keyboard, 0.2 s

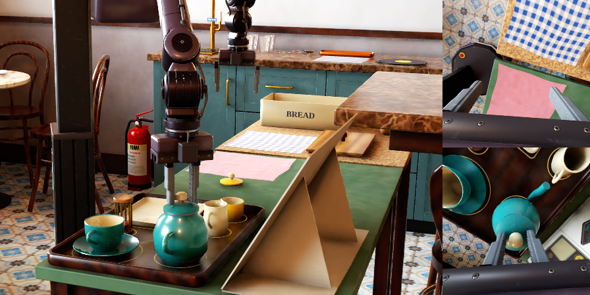R -70 422 1358, 0 100 0, 93 0 36, 34. L 53 354 2280, 0 100 0, 99 0 -12, 110. Base. Camera 557, 0 23 97, 100 -1 0

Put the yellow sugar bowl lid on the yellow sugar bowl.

R> a1
